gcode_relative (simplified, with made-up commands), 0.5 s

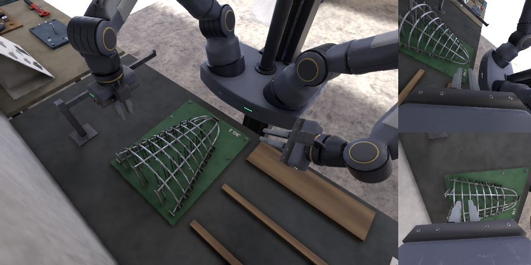R 562 -127 230, 2 1 -100, -100 0 -2, 16. L 358 210 211, -7 -86 -51, -87 -20 45, 13. Base. Camera 720 299 684, -43 -40 -81, -66 75 -1

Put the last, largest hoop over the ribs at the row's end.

T1 G91 G1 X-12.6 Y-34.2 Z11.1
